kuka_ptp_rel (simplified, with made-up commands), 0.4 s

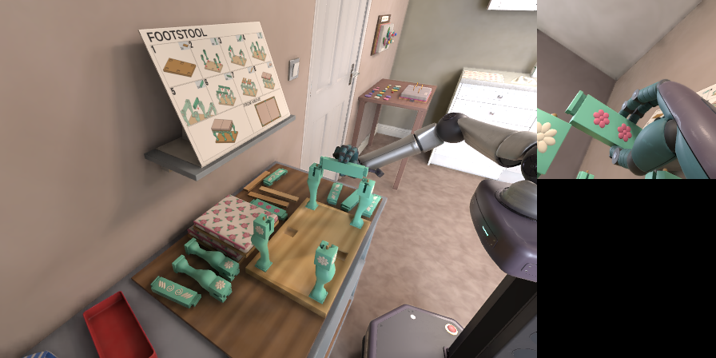R joints 69 99 55 73 -138 -98 54, 500 -91 231, 20 98 0, 6 -2 100, 33, tips 15 21 124, 24 69 125, 6 70 125, -10 43 56, -22 42 51. Torso joints 743. Base. Camera 467 677 659, 29 -78 -55, -93 -36 1

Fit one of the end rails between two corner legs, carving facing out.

PTP_REL {A1 -0.18, A2 0.27, A3 -0.28, A4 -0.25, A5 -0.05, A6 -0.19, A7 -0.28}
GRIP(18.3)
